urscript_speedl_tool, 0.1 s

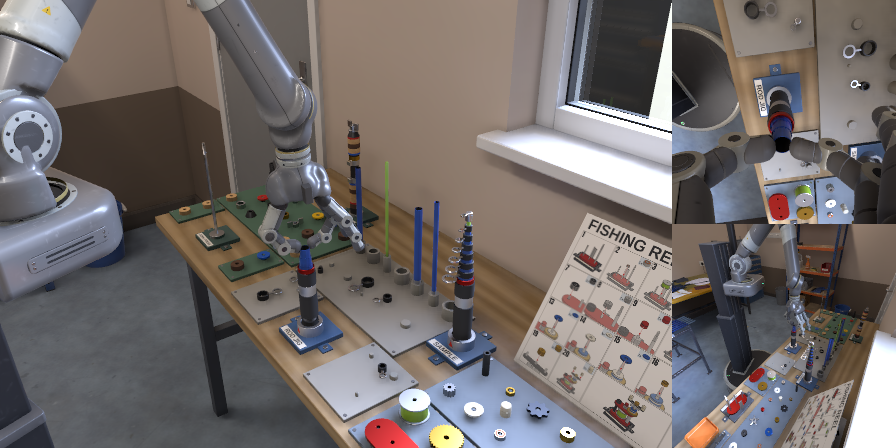R -83 570 1003, 4 100 2, 93 -5 37, 12, tips 0 -20 157, 30 97 176, 0 15 159, -30 95 176. Base. Camera 763, -2 46 89, 100 4 0

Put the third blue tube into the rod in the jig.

speedl(in_tool([0.001, 0.001, -0.020, 0.00, 0.00, 0.00]), a=5)
rq_move(231)
set_thumb([0.000, -0.020, 0.006])
set_index([0.000, 0.011, -0.002])
set_middle([0.000, 0.024, 0.007])
set_ring([0.000, 0.000, 0.000])
set_base([0.000, 0.000, 0.00])
